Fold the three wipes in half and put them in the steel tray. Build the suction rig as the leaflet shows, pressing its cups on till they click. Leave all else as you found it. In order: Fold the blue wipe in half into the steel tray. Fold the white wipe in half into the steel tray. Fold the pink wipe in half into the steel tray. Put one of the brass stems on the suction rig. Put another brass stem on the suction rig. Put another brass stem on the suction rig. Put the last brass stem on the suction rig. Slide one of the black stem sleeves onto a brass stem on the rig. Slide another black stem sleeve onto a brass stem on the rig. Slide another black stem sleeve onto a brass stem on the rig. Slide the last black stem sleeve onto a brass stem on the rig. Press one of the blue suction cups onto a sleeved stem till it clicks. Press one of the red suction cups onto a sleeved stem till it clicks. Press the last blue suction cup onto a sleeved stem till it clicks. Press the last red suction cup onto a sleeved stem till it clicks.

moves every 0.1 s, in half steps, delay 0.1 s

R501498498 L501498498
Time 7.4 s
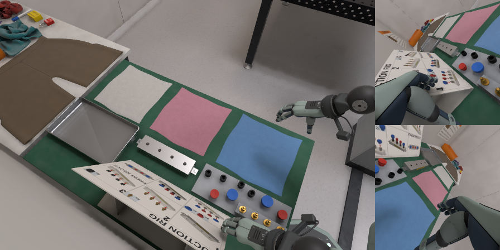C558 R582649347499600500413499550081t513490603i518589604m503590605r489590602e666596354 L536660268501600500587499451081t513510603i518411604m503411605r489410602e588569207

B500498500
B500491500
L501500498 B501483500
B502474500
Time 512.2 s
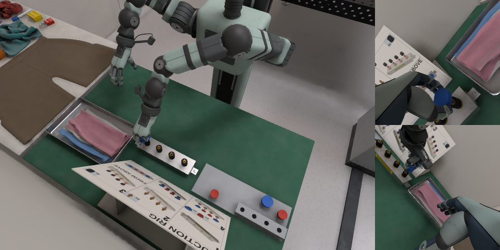C558 R438654404500600500450500414081t512489603i518588605m504590605r489590602e432600488 L458676350500600500550500587032t513484605i520440606m505440605r492464547e533601387

L503502502499500504500e503506488
L505504503
L504506501499500502500
L503504499
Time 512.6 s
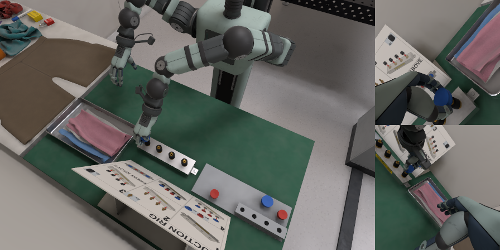C558 R438654404500600500450500414081t512489603i518588605m504590605r489590602e432600488 L458677350497600500549501587032t513484605i520440606m505440605r492464547e534602385

L503504502
L503504502
hold
L503504499
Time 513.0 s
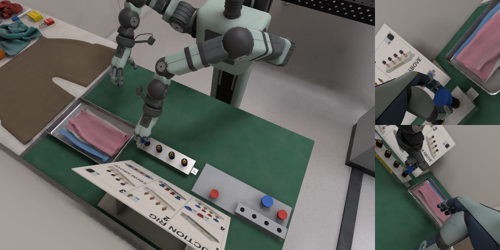C558 R438654404500600500450500414081t512489603i518588605m504590605r489590602e432600488 L458678350497600499549502587032t513484605i520440606m505440605r492463547e534602385

L503504499
L503504502
L503504502
hold
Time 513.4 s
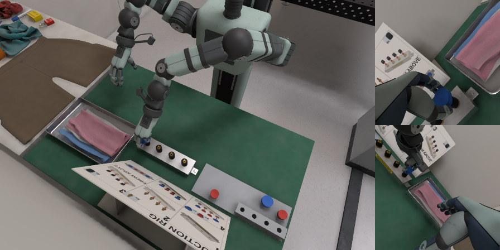C558 R438654404500600500450500414081t512489603i518588605m504590605r489590602e432600488 L458679350497600499549502587032t513484605i520440606m505440605r492463547e534603385

L502504501
Lt502488498i499507498m500506499
L503498499t502487498
hold
L502500501
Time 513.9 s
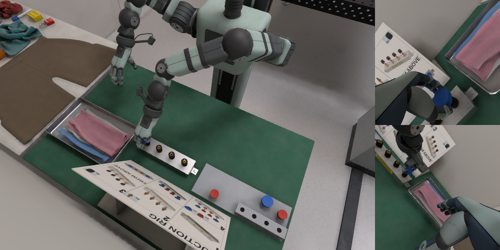C558 R438654404500600500450500414081t512489603i518588605m504590605r489590602e432600488 L458679350497600499549502587031t513484605i520440606m505440605r492464547e534603385

L503500502
hold
hold
hold
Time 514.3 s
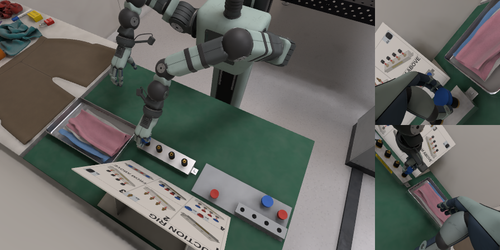C558 R438654404500600500450500414081t512489603i518588605m504590605r489590602e432600488 L458679350497600499549502587031t513484605i520440606m505440605r492464547e534603385

hold
Lt501486497
hold
hold
Lm500506498
Lt501485497i499508498m500507498
hold
Lt501484497
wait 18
L502502501t502476493i498512497m500511496r500501501
L502508501t503465487i497518495m500517493
L503512499t504462484i497520494m499518492
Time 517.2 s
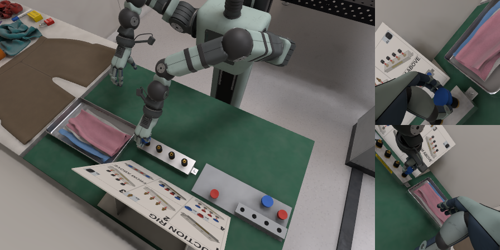C558 R438654404500600500450500414081t512489603i518588605m504590605r489590602e432600488 L458680350497600499549502587031t513483605i520440605m505440605r492464547e534603385

L503514499t504462484
L503516499m499518493r500499499
L503516499t504464485i498519494
L503518499t503465487i498518495m501516494
Lt503468489i498516496m501515495
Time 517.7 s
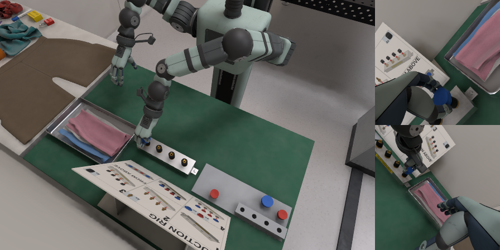C558 R439654405500600500450500414081t512489603i518588605m504590605r489590602e432600488 L458680350496600499549503587029t513483604i520441605m504441605r492464547e533603385

Lt502471490i498515496m500513495
L502518501t502473492i498513497m500512497
Lt502475493i498512497m500511497
Li499513497m500512497
Lt502473492i499514496m499513496
Lt503470491i498515496
L502518501t503468489m499514495
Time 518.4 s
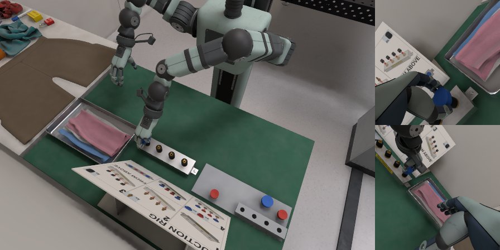C558 R439654405500600500450500414081t512489603i518588605m504590605r489590602e432600488 L458680350496600499549503587030t513484604i520441605m505441605r492463547e533604385

Li498516495
Lm500515495
Lt504467488
hold
hold
hold
hold
hold
Lt503468489m500514495
hold
hold
hold
hold
Lt503469490i497515496
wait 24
L504514501
L504512501
L502510501
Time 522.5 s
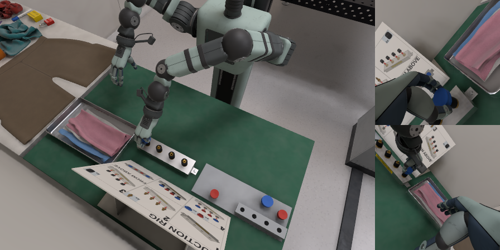C558 R439654404500600500450500414081t512489603i518588605m504590605r489590602e432600488 L458680350496600499549503587030t512483604i520441605m504441605r492463547e533604385

L503506502
hold
L503504499
hold
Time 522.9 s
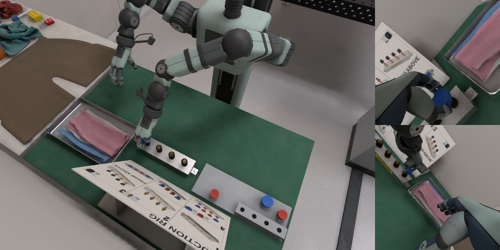C558 R438654404500600500450500414081t512489603i518588605m504590605r489590602e432600488 L458680350497600499549502587030t512483604i520441605m504441605r492463547e533603385

Lt503470490m501514495
hold
Lt503470491i499515496
hold
L503504502
Lt503471491i497514496m499513495
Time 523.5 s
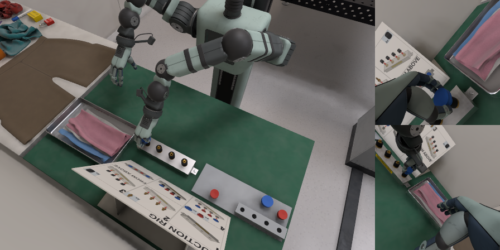C558 R438654404500600500450500414081t512489603i518588605m504590605r489590602e432600488 L458680350497600499549502587030t512484604i521442605m506441605r492463547e533603385

Lt503472492i497513497m499512496
Lt503473492
hold
Li498513496
Lt504474493
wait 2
Lt504473492
hold
Lt504471491i498514496m500513495
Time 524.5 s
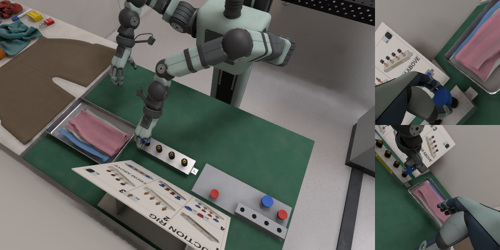C558 R438654404500600500450500414081t512489603i518588605m504590605r489590602e432600488 L458680350497600499549502587030t512484604i520441605m505441605r492463547e534603385

Lt504470490i498515496m500514495
hold
hold
hold
hold
hold
hold
Lt504471491
hold
hold
Lt504472491i498514496m500513495
hold
L502504501
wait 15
L502502501t505472491
L502498501
L502496501
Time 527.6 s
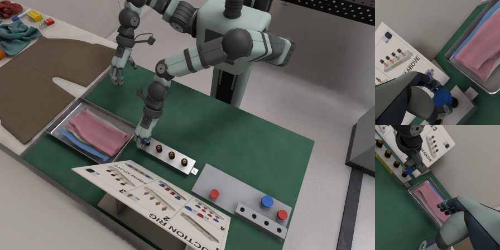C558 R438654404500600500450500414081t512489603i518588605m504590605r489590602e432600488 L458680350497600499549502587030t513483604i520441605m505441605r492463547e533603385

hold
L504494501
L504494501
hold
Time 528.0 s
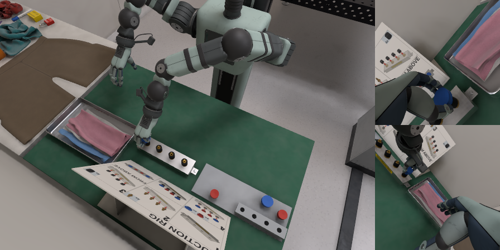C558 R438654404500600500450500414081t512489603i518588605m504590605r489590602e432600488 L458680350497600499549502587030t515484605i520441605m505441605r492463547e534603385

hold
hold
Lt501471491
hold
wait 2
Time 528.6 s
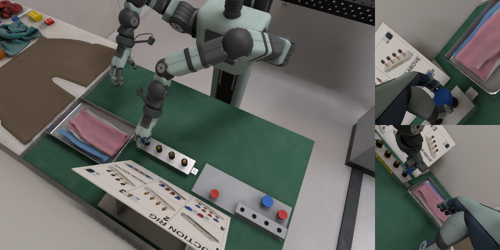C558 R438654404500600500450500414081t512489603i518588605m504590605r489590602e432600488 L458679350497600499549502587030t514484605i520441605m505441605r492463547e534603385

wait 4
Lt502472492
hold
hold
hold
Lt502473492
Li498513497
hold
hold
hold
Lt501474492m499512496
hold
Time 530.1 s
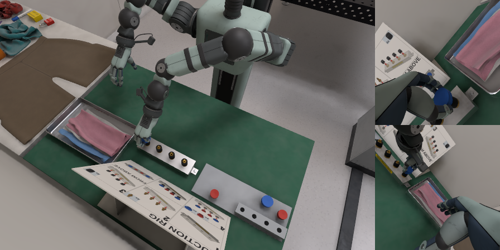C558 R438654404500600500450500414081t512489603i518588605m504590605r489590602e432600488 L458679350497600499549502587030t513484605i520441606m505441605r492463547e534603385

Lt501475493i498512497m500511497
hold
hold
Lm500512496
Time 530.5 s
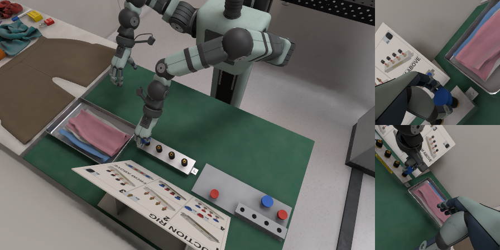C558 R438654404500600500450500414081t512489603i518588605m504590605r489590602e432600488 L458679350497600499549502587030t513483605i520441606m505440605r492463547e534603385

Lt502476494
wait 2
L502500501t502477494i499511497m500511496
Lt502478494
hold
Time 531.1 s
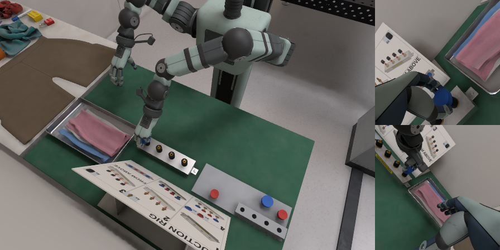C558 R438654404500600500450500414081t512489603i518588605m504590605r489590602e432600488 L458679350497600499549502587030t512484605i520441606m505440605r492463547e534603385

Lt502476494
Lt503475493i498512497m500512496
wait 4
Lt502477494i498511497m499511496
Lt501490498i499505499m500505498
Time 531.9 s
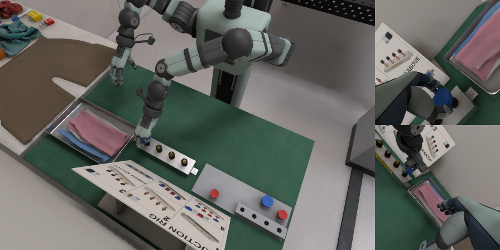C558 R438654404500600500450500414081t512489603i518588605m504590605r489590602e432600488 L458679350497600499549502587030t513484605i521441606m505441605r492463547e534603385

Lt500501500i500499500m501500500
Lm501499500
Li500499500m500499500
L504500501t500500499i500499500m500499500
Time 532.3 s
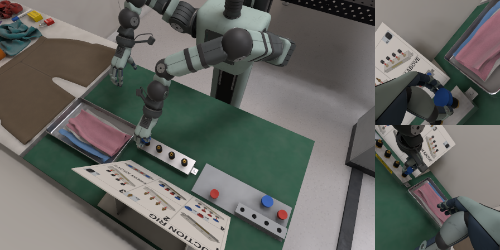C558 R438654404500600500450500414081t512489603i518588605m504590605r489590602e432600488 L458679350497600499549502587034t513486605i521440606m506440605r492463547e534603385

Lt500501500i500498500m500498500
Lt500505500i500493500m500494500r500501501
Lt500506500i499492500m500492500r500501504
L502498501t500503500i499494500m500495500
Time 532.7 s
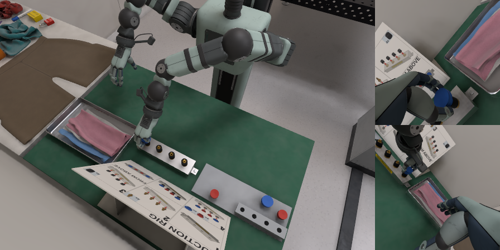C558 R438654404500600500450500414081t512489603i518588605m504590605r489590602e432600488 L458680350497600499549502587038t513487605i521437606m506437606r492464547e534603385

Lr500501504
Lt500499500r500501504
Lr500501504
Lt500499500i500501500r500501504
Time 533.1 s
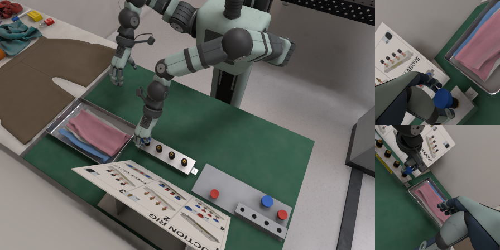C558 R438654404500600500450500414081t512489603i518588605m504590605r489590602e432600488 L458680350497600499549502587046t512491605i520431606m506432606r492465552e534603385

hold
hold
hold
L504490501
L507476500
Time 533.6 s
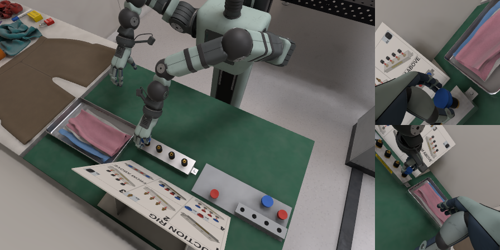C558 R438654404500600500450500414081t512489603i518588605m504590605r489590602e432600488 L458680350497600499549502587045t513490605i520432606m506432606r492466556e534603385

L525472488501502498500
L549476472501502496500
L563486462501500496500
L562496460
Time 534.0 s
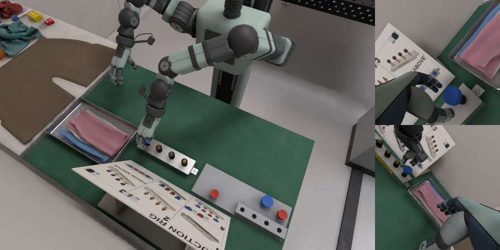C558 R438654404500600500450500414081t512489603i518588605m504590605r489590602e432600488 L463675347499600500550501587045t513490605i520432606m506432606r492466556e538599383

L562500457
L560500456
L560502456
L561504454
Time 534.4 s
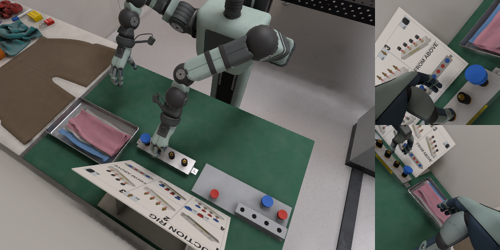C558 R438654404500600500450500414081t512489603i518588605m504590605r489590602e432600488 L476675338500600500550500587045t513490605i520432606m506432606r492466556e549595377

L560504453
L561502451
L561504451
L560504453
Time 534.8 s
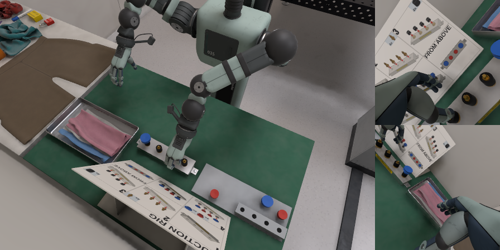C558 R438654404500600500450500414081t512489603i518588605m504590605r489590602e432600488 L489676328500600500550500587045t513490605i520432606m506432606r492466556e559594371

L560504453e545510475
L561506451e545512475
L561510451e543514478
L561510451
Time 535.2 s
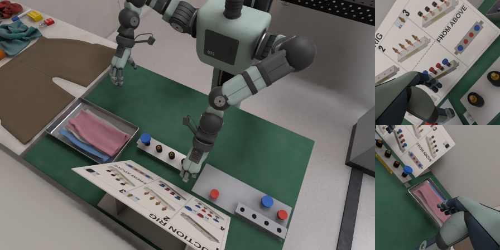C558 R438654404500600500450500414081t512489603i518588605m504590605r489590602e432600488 L502677317499600500550500587045t513490605i520432606m506432606r492466556e570596366

L560512453
L555514457
L547522464
L537526472498500499500
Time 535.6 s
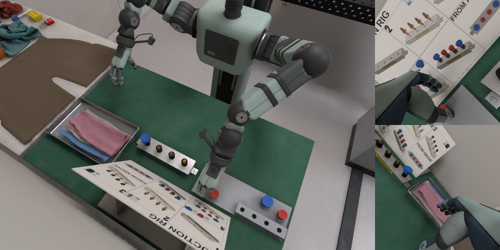C558 R439654404500600500450500414081t512489603i518588605m504590605r489590602e432600488 L514680307499600500550500587045t513490605i520432606m506432606r492466556e579598363

L526526481
L518524490
L510516495
hold
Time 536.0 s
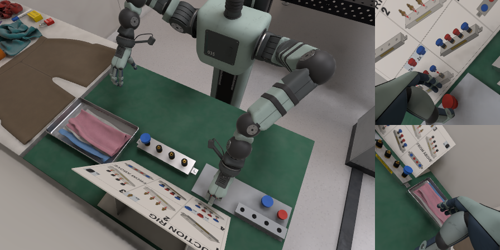C558 R439654404500600500450500414081t512489603i518588605m504590605r489590602e432600488 L520686303500600500550500587045t513490605i520432606m506432606r492466556e582602360

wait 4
L501498503
hold
L501500503
hold
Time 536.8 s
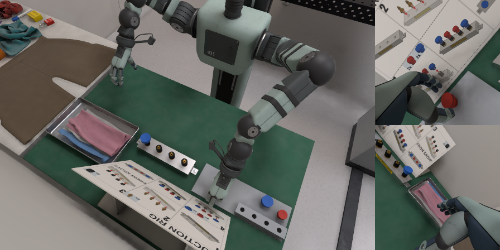C558 R439654404500600500450500414081t512489603i518588605m504590605r489590602e432600488 L520687302500600500550500587045t513490605i520432606m506432606r492466556e582602360

hold
hold
L502498501
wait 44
Li500501500m500501500
L501504503t500496500i500503500m500504500
L503510502i500503499m500502499
L503512502t500499500m500502500
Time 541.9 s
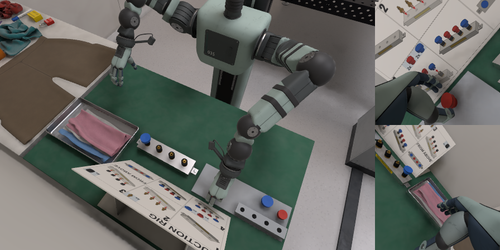C558 R439654404500600500450500414081t512489603i518588605m504590605r489590602e432600488 L520687302500600500550500587044t513489605i520433606m506433606r492466556e582602360

L502512501t500499500i500502500m500501500
L502512501t500495499i500503500m500503500r500500499
L502510501t500499500i500500501m500501500r499500500
L502506501i500499500r499500500
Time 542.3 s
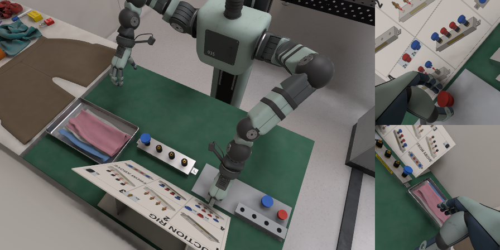C558 R439654404500600500450500414081t512489603i518588605m504590605r489590602e432600488 L521690302500600500550500587038t513486605i520436605m506435605r492466556e581604359

Lr500500501
Lr501500500
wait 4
Lt500496500i500503500m500503500
Lt500495500i500505500m500505500
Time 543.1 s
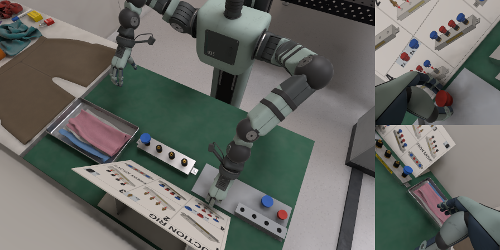C558 R439654404500600500450500414081t512489603i518588605m504590605r489590602e432600488 L521691302500600500550500587038t512486605i520435605m506436605r492466555e581604359

Lt500495500i500505500m500505500
Lt500495500i500505500m500505500
Lt500495500i500505500m500505500
Lt500495500i500505500
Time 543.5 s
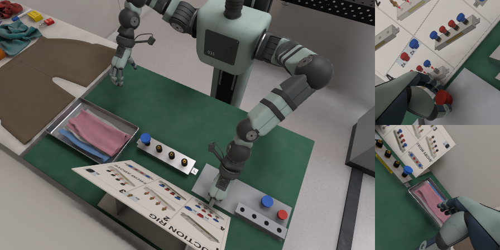C558 R439654404500600500450500414081t512489603i518588605m504590605r489590602e432600488 L521691302500600500550500587027t513481605i520441605m505441605r492466555e581604359

Lt500496499i500502499m500502499
Lt501490497i499503499m500504498r500500498
Lt501485495i499505498m499506497
Lt501486496r500500497
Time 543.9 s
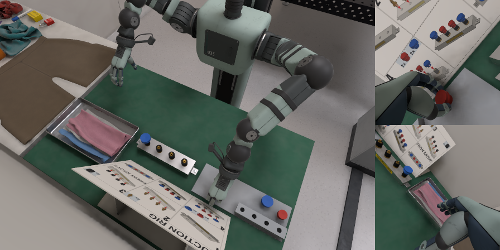C558 R439654404500600500450500414081t512489603i518588605m504590605r489590602e432600488 L521691302500600500550500587023t513479604i520443605m506443605r492466555e581604359

Li499507499m500507498
Li499507498m500507498r500500498
Lr500500498
Lr500500498
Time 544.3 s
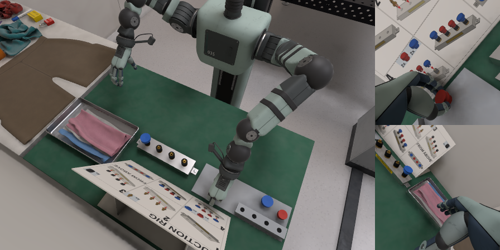C558 R439654404500600500450500414081t512489603i518588605m504590605r489590602e432600488 L521691302500600500550500587020t513477604i520444605m505444605r492466552e581604359

hold
Lt500488497i500505499r500500498
hold
hold
